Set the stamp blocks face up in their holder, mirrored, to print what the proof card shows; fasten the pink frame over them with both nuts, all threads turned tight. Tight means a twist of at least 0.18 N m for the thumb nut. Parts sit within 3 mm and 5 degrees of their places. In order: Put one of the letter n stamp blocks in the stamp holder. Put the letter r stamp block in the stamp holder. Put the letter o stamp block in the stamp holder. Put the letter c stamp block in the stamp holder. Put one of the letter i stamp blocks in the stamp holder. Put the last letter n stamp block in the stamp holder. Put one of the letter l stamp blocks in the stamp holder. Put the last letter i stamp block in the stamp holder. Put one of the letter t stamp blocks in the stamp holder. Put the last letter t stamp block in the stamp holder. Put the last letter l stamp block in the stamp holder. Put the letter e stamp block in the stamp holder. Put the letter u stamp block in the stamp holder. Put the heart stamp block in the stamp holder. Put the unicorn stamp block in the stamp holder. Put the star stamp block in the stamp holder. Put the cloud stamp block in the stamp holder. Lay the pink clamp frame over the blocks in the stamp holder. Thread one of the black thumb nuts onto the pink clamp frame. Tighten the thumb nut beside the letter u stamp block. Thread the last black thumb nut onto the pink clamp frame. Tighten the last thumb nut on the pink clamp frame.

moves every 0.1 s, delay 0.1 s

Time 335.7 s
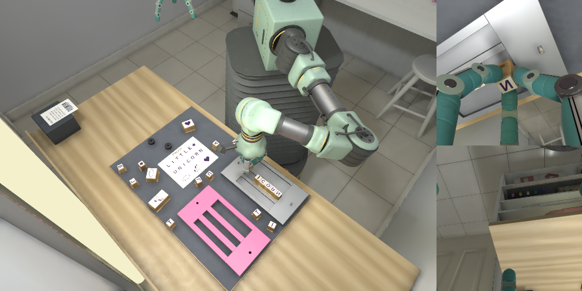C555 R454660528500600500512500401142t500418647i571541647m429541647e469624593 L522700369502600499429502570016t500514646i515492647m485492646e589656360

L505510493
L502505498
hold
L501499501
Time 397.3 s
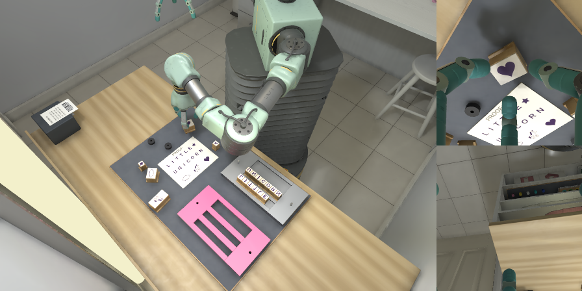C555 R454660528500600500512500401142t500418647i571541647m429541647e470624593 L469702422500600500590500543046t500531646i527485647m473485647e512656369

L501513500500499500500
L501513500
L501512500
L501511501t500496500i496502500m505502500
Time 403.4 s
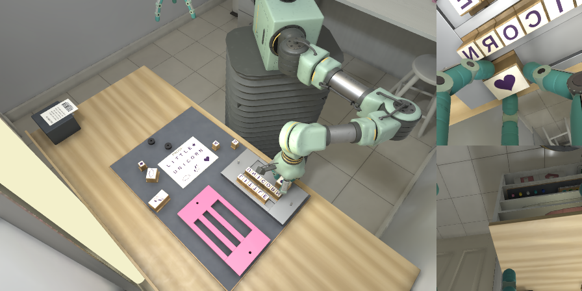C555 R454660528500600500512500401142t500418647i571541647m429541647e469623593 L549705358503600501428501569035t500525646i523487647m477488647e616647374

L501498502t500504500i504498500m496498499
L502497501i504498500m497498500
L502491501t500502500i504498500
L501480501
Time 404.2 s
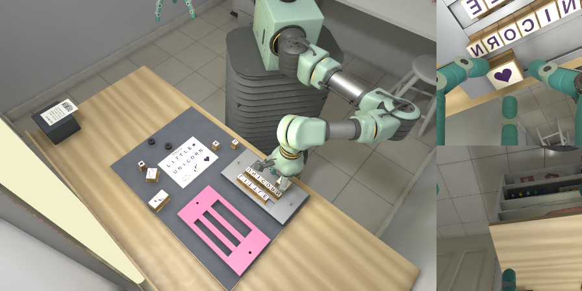C555 R454660528500600500512500401142t500418647i571541647m429541647e469624593 L542697357502600502420501560046t500531646i527485646m473485647e609646370

L418494490499462500500
L413497490499459500500
L412498490499458501500
L412498490498458501500
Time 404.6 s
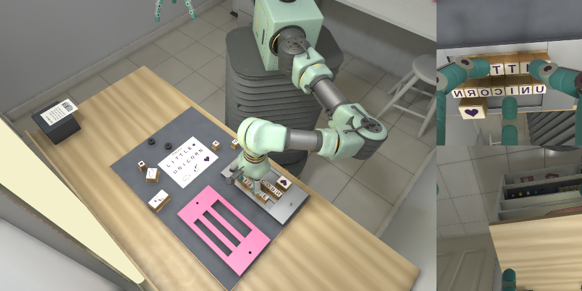C555 R454660528500600500512500401142t500418647i571541647m429541647e469624593 L514696353502600502402502520046t500531646i527485646m473485646e582649358

L412499490498459501500
L414499490498460501500
Re499500498 L417500491499461501500e413508504
L422500491499463501500
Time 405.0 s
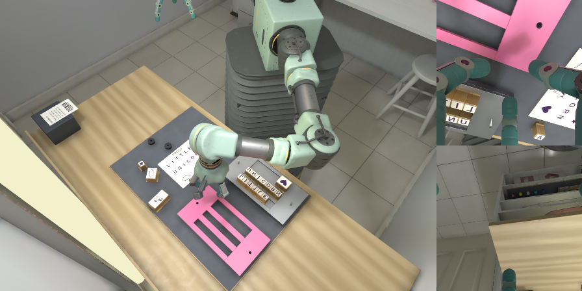C555 R454660528500600500512500401142t500418647i571541647m429541647e469623593 L485696349501600501403501475046t500531646i527485646m473485646e553653355

L427500491499465501500
L433501492498468501500
L439504493499470501500
Re499500498 L444506493499473501500e436497526
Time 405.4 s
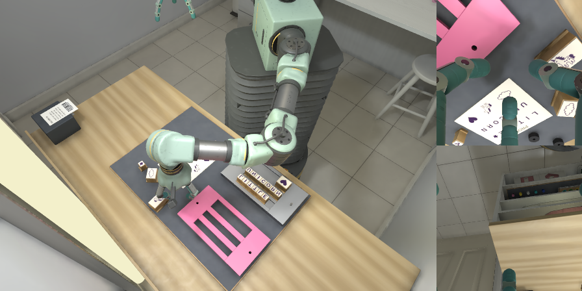C555 R454660528500600500512500401142t500418647i571541647m429541647e469623593 L462698346501600501420501440046t500531646i527485646m473485646e529653360

L453508494499478501500
L464511495498483500500
L478510497499489500500
L489507499499494501500
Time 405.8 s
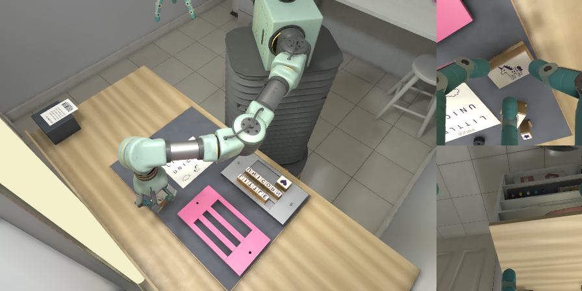C555 R454660528500600500512500401142t500418647i571541647m429541647e469623593 L448701344501600501435501424046t500531646i527485646m473485646e514653368

L497502500
hold
hold
hold
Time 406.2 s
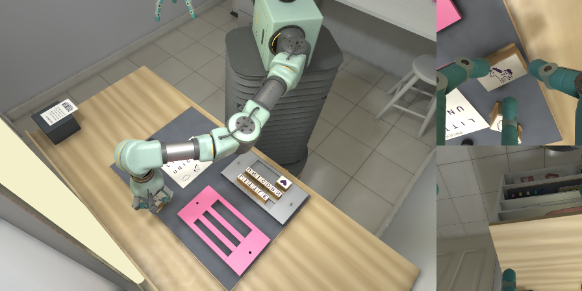C555 R454660528500600500512500401142t500418647i571541647m429541647e469623593 L447702343500600500436500423046t500531646i527485646m473485646e513653368

L501503501
L501509501
L501512501
L501513501
L501511501
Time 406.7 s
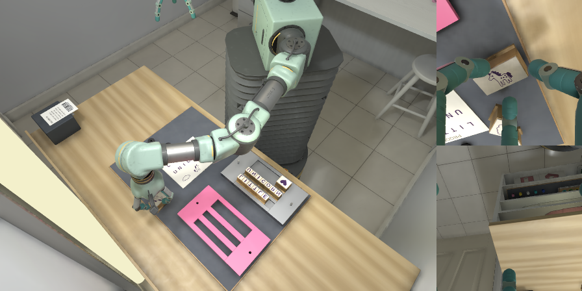C555 R454660528500600500512500401142t500418647i571541647m429541647e469623593 L447705343500600500436500423046t500531646i527485646m473485646e513655368

L501511502t500497500i497501500m503501500
Li496502500m504502500
Lt500496500
Lt500496500i496502500m504502500
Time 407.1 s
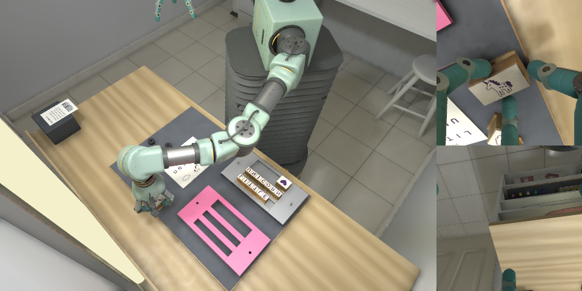C555 R454660528500600500512500401142t500418647i571541647m429541647e469623593 L447709343500600500436500423040t500528646i524486646m475486646e513657368

Li496502500m504502500
Lt500496500i499500500m501500500
Li501499500m499499500
Lt500499500i496502499m503501499
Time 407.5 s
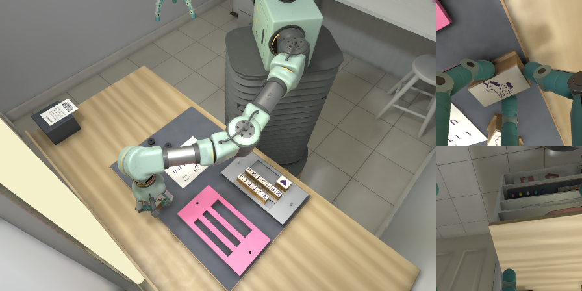C555 R454660528500600500512500401142t500418647i571541647m429541647e469623593 L447709343500600500436500423036t500524646i523487647m476487647e513657368

Lt500497499i491505497m509505497
L501496501i492505497m508505497
L502492502t500496498i492504497
L506483503500502500500m507503498
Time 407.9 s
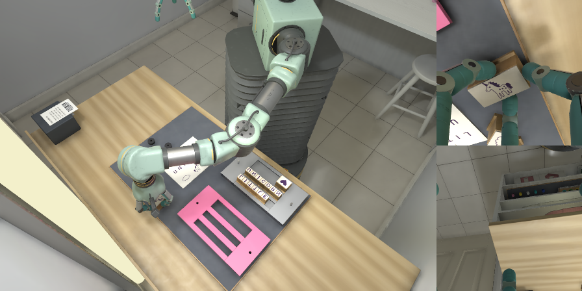C555 R454660528500600500512500401142t500418647i571541647m429541647e469623593 L447709343500600500436500423033t500523646i522489646m478489646e513657368

L512475504499505500500
L525469507499512500500t500497499m508502498
L538470512499520500500
L552475516499526500500
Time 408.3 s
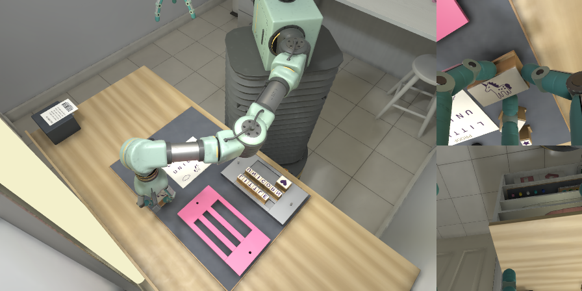C555 R454660528500600500512500401142t500418647i571541647m429541647e469623593 L453700345500600499428499430032t500523645i522489646m478488646e521653364

L560481519499531501500
L566486520499534500500i492502497
L570490521498536500500
L574493523498538500500
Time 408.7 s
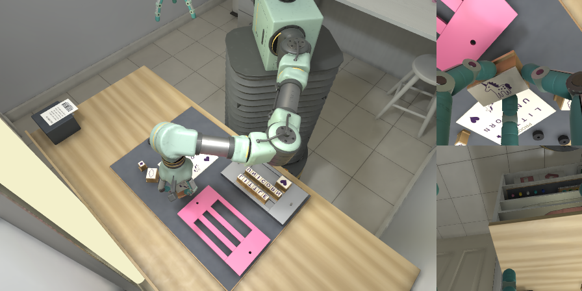C555 R454660528500600500512500401142t500418647i571541647m429541647e469623593 L473696351498600497408497460032t500523645i522489646m478488647e543652357

L576496524498540500500
L578497524498541499500m508503497
L579498524498541499500
L579499524498541499500
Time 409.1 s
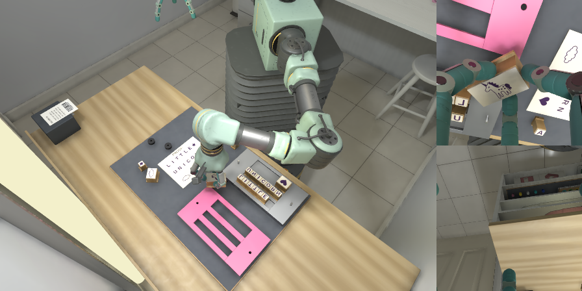C555 R454660528500600500512500401142t500418647i571541647m429541647e469623593 L498695359497600495400497505032t500523645i521489646m478488646e568651355

L578499523498540499500
L574500522497538498500e571497518
L568500521497535498500e566500521
L559503519497531498500
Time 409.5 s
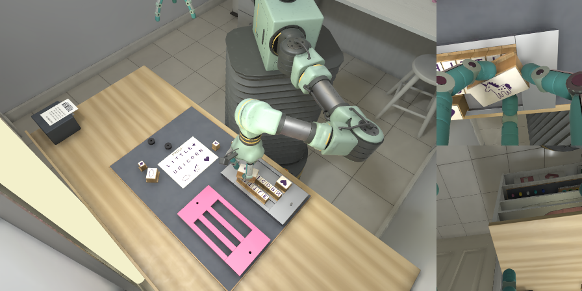C555 R454660528500600500512500401142t500418647i571541647m429541647e469624593 L522695366496600493412499547032t500523645i521489646m478488646e593650361

L550505516498526499500
L537510512499519499500m509502497
L524513508500513499500
L513516504500507499500
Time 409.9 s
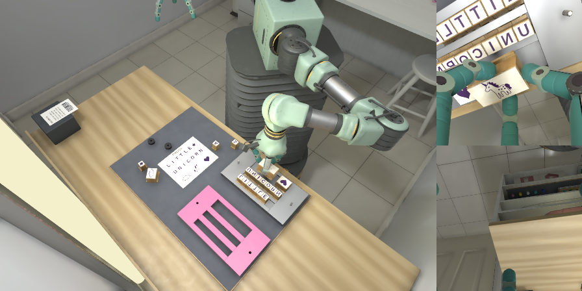C555 R454660528500600500512500401142t500418647i571541647m429541647e469623593 L536698370495600493426501567032t500523645i522489646m478488646e608650368

L506516502
L503511501t500498500i492502498
hold
hold
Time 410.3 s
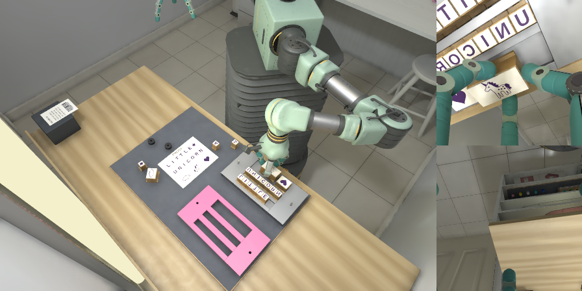C555 R454660528500600500512500401142t500418647i571541647m429541647e469623593 L537703371495600493428502569032t500523646i522489647m478488646e610650370

Lt500498499i491502497
Lm508503497
hold
L500499500
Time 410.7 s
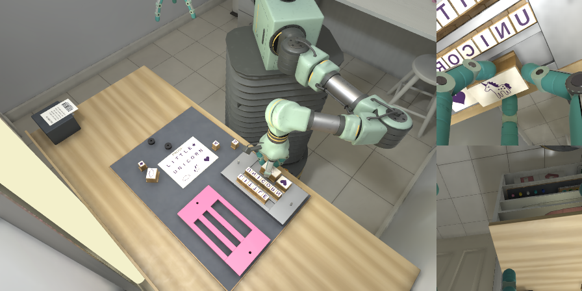C555 R454660528500600500512500401142t500418647i571541647m429541647e469623593 L537703371495600493428502569032t500523646i522488647m478488646e610650370

L501499498499500499500m509503497
L501500497
L502502498
L502502500499500499500
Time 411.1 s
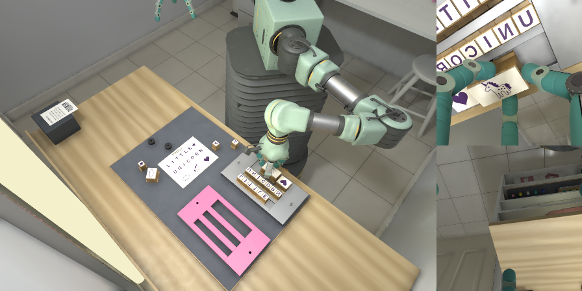C555 R454660528500600500512500401142t500418647i571541647m429541647e469623593 L537703370496600492428503569032t500523646i522488647m478488646e609650369

L503502502
L502501502500500499500
L501501502501500499500
L500502500503500497500
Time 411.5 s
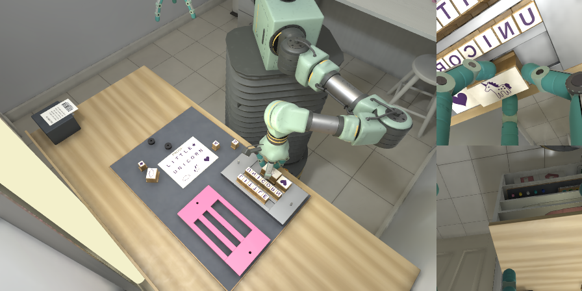C555 R454660528500600500512500401142t500418647i571541647m429541647e469623593 L538704370497600492428504569032t500523646i522488647m478488646e609650369

L499503498505500495500
L499502497506500495500
Le491502495
hold
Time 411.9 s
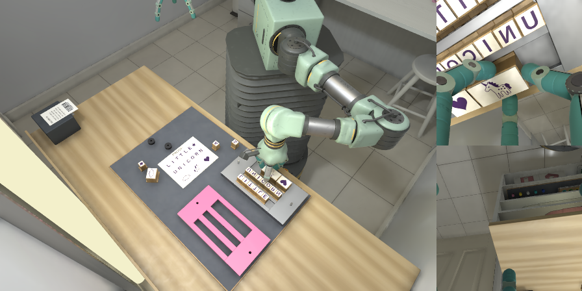C555 R454660528500600500512500401142t500418647i571541647m429541647e469623593 L537706369502600498428503569032t500523646i521488647m478488646e606649368

Lt500499500i491501497
hold
hold
L501499501i494501498m507502498
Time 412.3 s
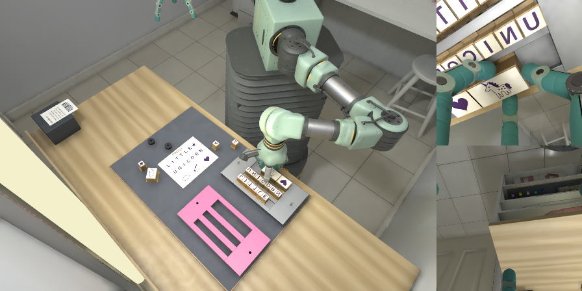C555 R454660528500600500512500401142t500418647i571541647m429541647e469624593 L537705369502600498428503570032t500523646i521488646m478488646e606650367

L502499502500499500500t500500499i498500499m502501499
Lt500501500i501500500m499500500
L502498502t500502500i502499500m498499500
Lt500504500i503498500m497498500
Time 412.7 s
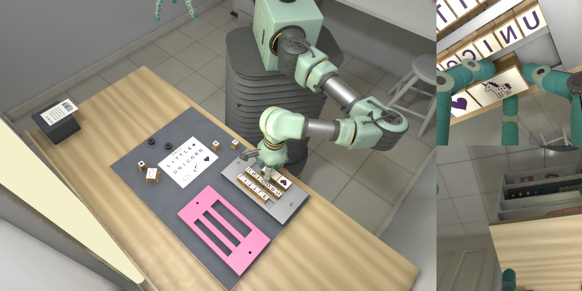C555 R454660528500600500512500401142t500418647i571541647m429541647e469624593 L537705369502600498428503569035t500524646i523488647m476488647e606650368

L501495501t500505500i503497500m496497500
L501486501i503497500m498498500
L498477501t500497501i496501500m505501500
L485474503500501500500t500497501m505502500
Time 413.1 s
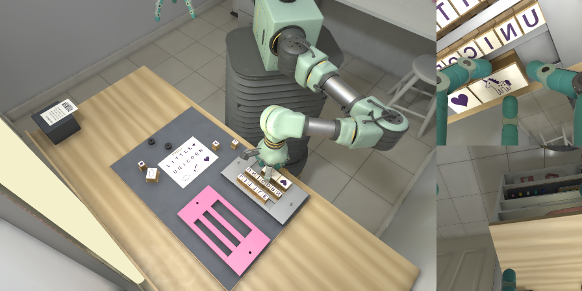C555 R454660528500600500512500401142t500418647i571541647m429541647e469624593 L537702369502600498428503569041t500528646i525486647m474486647e606649368

L467476505t500496500m505502500
L446484506500502500500m502501499e438501473
L431490508500502500500t500495499i494503498m506503498e422507471
L422496509500503500500t500499499i498501499m502501499
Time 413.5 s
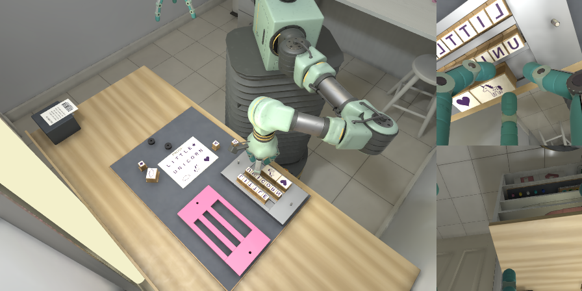C555 R454660528500600500512500401142t500418647i571541647m429541647e469623593 L523696370502600499429503570031t500523646i520488646m480488646e590648360

L418497510500503501500t500496499i495503498m505503498
L417498510t500500501i500500501m500500501
L416498510501502501500t500497499i496502499m503502499
L417499510501502501500t500502501i502499502m497499502
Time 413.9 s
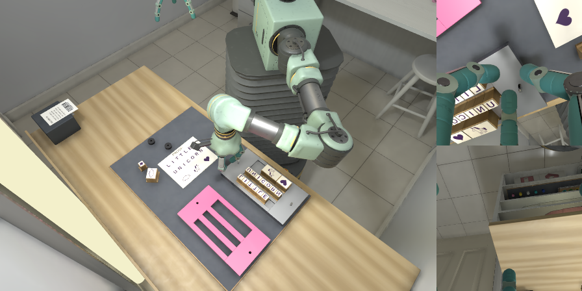C555 R454660528500600500512500401142t500418647i571541647m429541647e469623593 L496696373502600499431502572025t500521646i517490646m483490645e561651355

L417499510500503501500m498499501
L420499510500503502500t500502501
L423499510i502499500
L428499509500502501500
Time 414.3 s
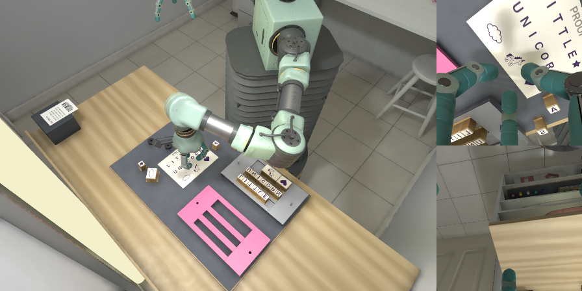C555 R454660528500600500512500401142t500418647i571541647m429541647e469623593 L469696375502600500433501574028t500522646i519489647m481489646e534654359

L432500508499502501500
L437502507499503501500
L441503507
L447505506500502502500
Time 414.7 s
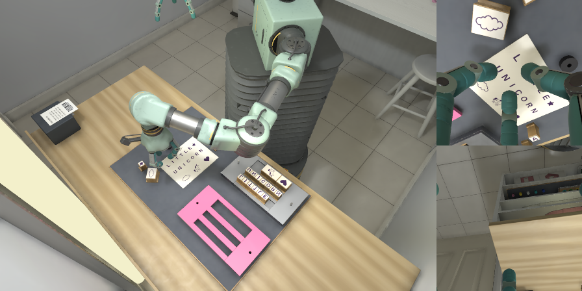C555 R454660528500600500512500401142t500418647i571541647m429541647e469623593 L447698377502600500435501576029t500522647i519489647m481489646e514653367

L453506506
L463510505500501501500
L473512504
L485509502
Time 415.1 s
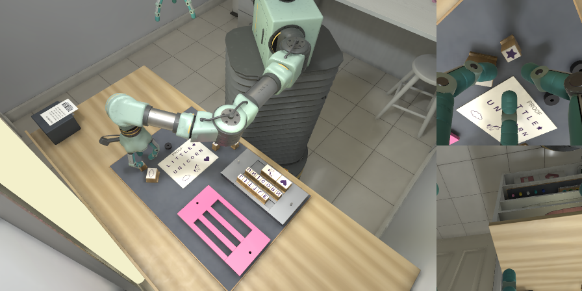C555 R454660528500600500512500401142t500418647i571541647m429541647e469623593 L433701378501600501436500577029t500522646i520489647m481489646e502653376

hold
hold
hold
hold
hold
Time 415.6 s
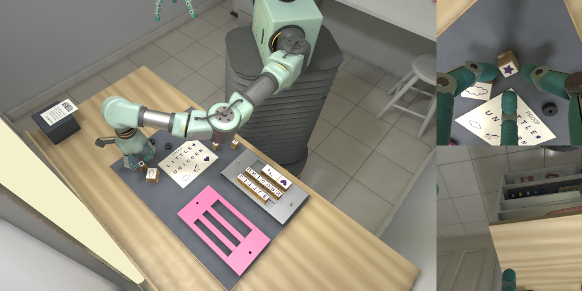C555 R454660528500600500512500401142t500418647i571541647m429541647e469623593 L431702378501600500436500577029t500522646i520489647m481489646e501653377

L501504502500501501500
L500509502
L501513502
L501513501
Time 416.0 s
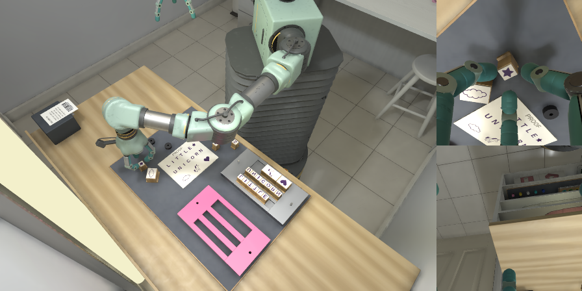C555 R454660528500600500512500401142t500418647i571541647m429541647e469623593 L431705379500600500437500577029t500522647i520489647m481489646e501655377

L501512501
L501510501t500496500i497502500m503502500
L501507501t500495500i496503500m504502500
Lt500495500m504502500
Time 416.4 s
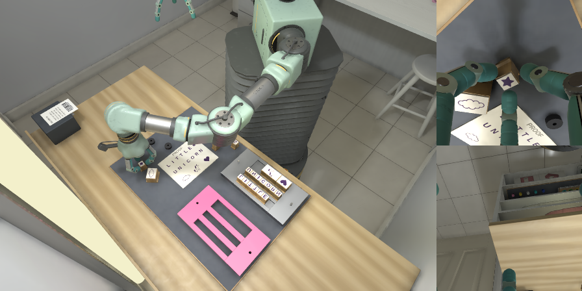C555 R454660528500600500512500401142t500418647i571541647m429541647e469623593 L430709379500600500437500577024t500519647i518490647m483490646e501658377

Lt500495500i496503500m504502500
Lt500495500i495502500m502501500
Lt500495500i500499500m500499500
Lt500499500i497501499m503501499
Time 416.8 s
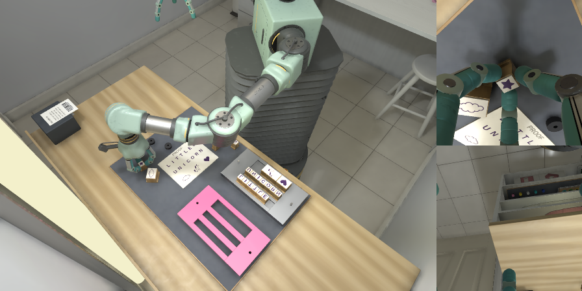C555 R454660528500600500512500401142t500418647i571541647m429541647e469623593 L430709379500600500437500577018t500514647i516491648m484491647e501658377

Lt500497498i493504496m508504496
Li492505496
L502495501i493503497m507504497
L502491501
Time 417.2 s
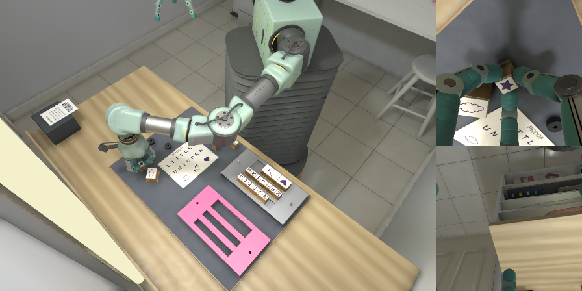C555 R454660528500600500512500401142t500418647i571541647m429541647e469623593 L430709379500600500437500577016t500514646i515493647m485492646e501658377

L505482500500497500500m506502498
L509474498500493500500
L521467493500483500500
L533466489500473500500
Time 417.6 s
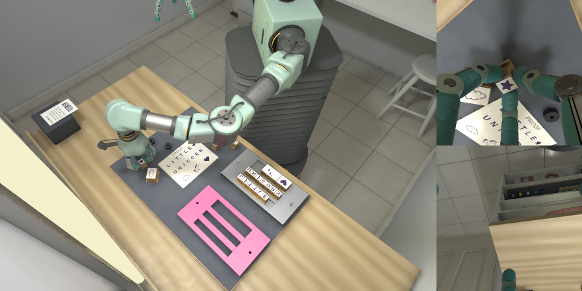C555 R454660528500600500512500401142t500418647i571541647m429541647e469623593 L433702378500600500431500573016t500514646i515493647m485492647e503654375

L546469484500462500500
L554475481500454500500
L560481478501448500500
Re499501498 L564486477501445500500e556499472
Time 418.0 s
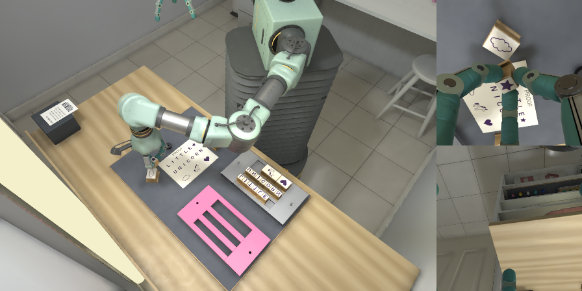C555 R454660528500600500512500401142t500418647i571541647m429541647e469623593 L449694372499600500406499533016t500514646i515493647m485492647e518652366

L567489476501442500500e560501473
L570492476501440499500e563501477
L571495476501439499500i493501497m507502497
L571497475502438499500
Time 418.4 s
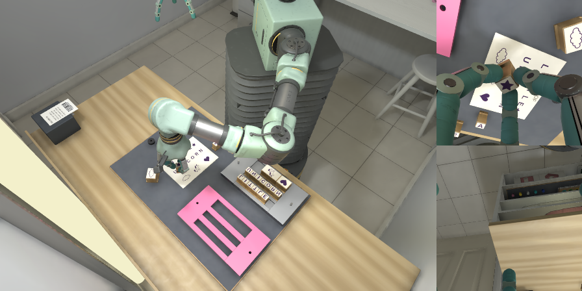C555 R454660528500600500512500401142t500418647i571541647m429541647e469624593 L471691364499600501405499468016t500514646i515492647m485492646e539653357

L571498475501438499500
L571498475501438499500m507501497
L572498475501438499500
L572498475501438499500
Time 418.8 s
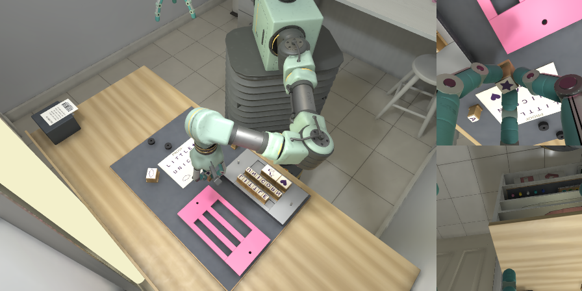C555 R454660528500600500512500401142t500418647i571541647m429541647e469624593 L494691356499600501448500415016t500513646i515492646m485492646e563651355

L572498475502438500500
L570499476502439499500
L567500477502441499500
L563502478501445499500e553499516
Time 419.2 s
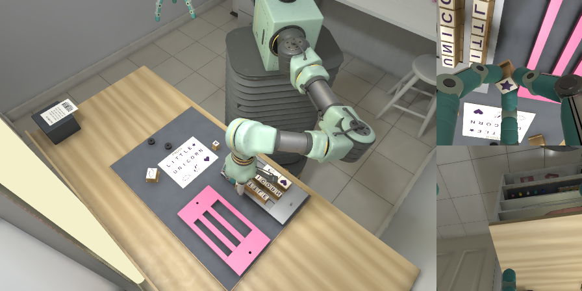C555 R454660528500600500512500401142t500418647i571541647m429541647e469624593 L517691348498600502515502401016t500513646i515492646m485492646e586647359

L557504480501450499500e546504516
L550507483501457499500e539508515
L539511487501466499500
L529514491501475499500t500499499
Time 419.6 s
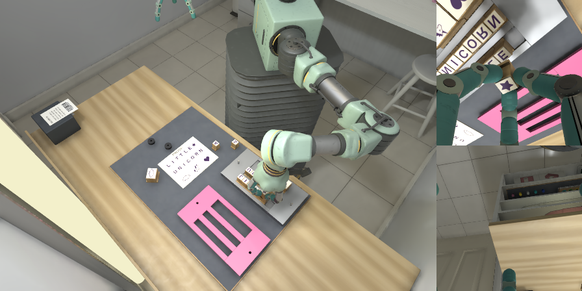C555 R454660528500600500512500401142t500418647i571541647m429541647e469624593 L534694342498600502562503422016t500513646i515492646m485492646e600649364

L517517495500485500500
L509518498
L503518500
L501516501
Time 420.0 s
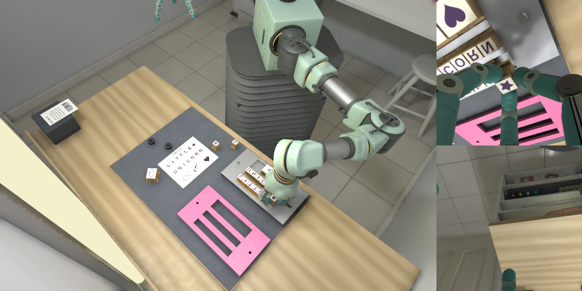C555 R454660528500600500512500401142t500418647i571541647m429541647e469624593 L538700340498600502572503431016t500514646i515492646m485492646e604651366

L501511501
hold
hold
hold
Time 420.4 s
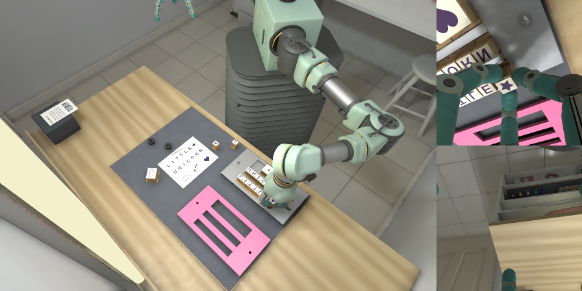C555 R454660528500600500512500401142t500418647i571541647m429541647e469624593 L539703340498600502572503430016t500514646i515492646m485492646e605652366

Lt500499500
hold
L499499502
L497499504498499500500
L497500504
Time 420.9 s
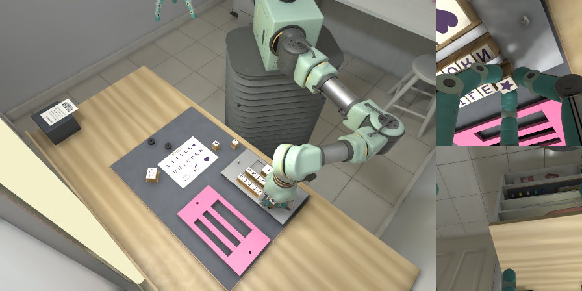C555 R454660528500600500512500401142t500418647i571541647m429541647e469624593 L538703340498600502572503430016t500514646i515492646m485492646e604652366

L498500504
L500501502499500499500
L500503501
L501503501
